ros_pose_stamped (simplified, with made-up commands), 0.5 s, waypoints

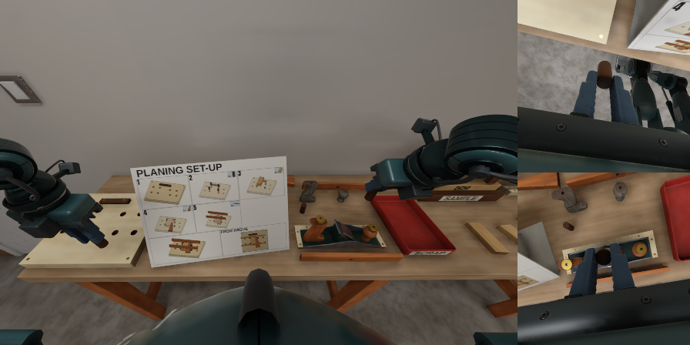R 403 -282 256, 50 0 -86, 0 -100 0, 17. L 309 375 193, 0 0 -100, 1 -100 0, 17. Base. Head 0 41. Camera 114 0 555, 75 0 -66, 0 -100 0
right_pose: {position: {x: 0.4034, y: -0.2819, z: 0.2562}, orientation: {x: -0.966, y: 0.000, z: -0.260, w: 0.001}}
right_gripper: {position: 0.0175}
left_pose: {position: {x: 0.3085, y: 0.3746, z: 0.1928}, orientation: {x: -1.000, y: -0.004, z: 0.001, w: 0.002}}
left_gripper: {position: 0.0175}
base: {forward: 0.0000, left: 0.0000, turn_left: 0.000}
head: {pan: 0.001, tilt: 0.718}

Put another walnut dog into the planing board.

right_pose: {position: {x: 0.4034, y: -0.2820, z: 0.2562}, orientation: {x: -0.966, y: 0.000, z: -0.260, w: 0.001}}
right_gripper: {position: 0.0010}
left_pose: {position: {x: 0.3085, y: 0.3745, z: 0.1928}, orientation: {x: -1.000, y: -0.004, z: 0.001, w: 0.002}}
left_gripper: {position: 0.0000}
base: {forward: 0.0000, left: 0.0887, turn_left: 0.000}
